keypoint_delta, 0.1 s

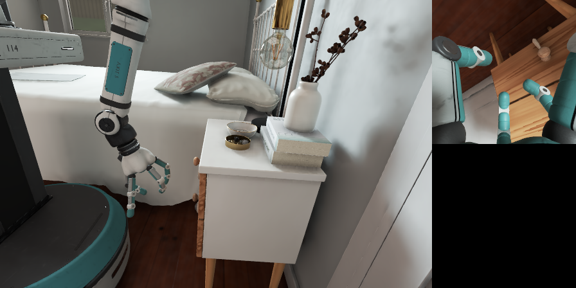R -170 429 575, 42 91 2, 91 -42 -3, 60, tips 0 -39 140, 113 -37 129, 22 30 139, -22 30 140, -112 -36 130. Camera 570, 3 41 91, 100 -7 0

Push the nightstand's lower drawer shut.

done
